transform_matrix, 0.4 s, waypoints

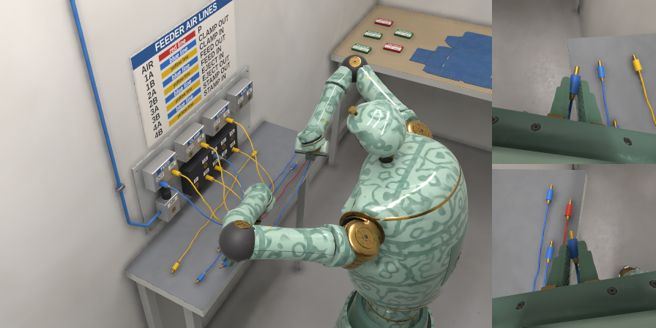R 432 -245 98, 21 -56 -80, -95 -33 -2, 13. L 438 318 101, 19 57 -80, 95 -32 -1, 13. Base. Camera -121 1106 1311, 40 -64 -66, -86 -51 -3
right matrix: 0.250 -0.945 0.210 0.432 -0.758 -0.326 -0.565 -0.245 0.602 -0.018 -0.798 0.098; gripper: 0.013
left matrix: 0.262 0.946 0.189 0.438 0.754 -0.323 0.572 0.318 0.603 -0.008 -0.798 0.101; gripper: 0.013
base: 0.000 0.000 0.000

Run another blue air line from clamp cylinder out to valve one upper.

right matrix: 0.526 -0.743 0.414 0.466 -0.715 -0.650 -0.257 -0.217 0.460 -0.160 -0.873 0.198; gripper: 0.000
left matrix: 0.587 0.747 0.313 0.472 0.656 -0.665 0.357 0.299 0.475 -0.005 -0.880 0.203; gripper: 0.000
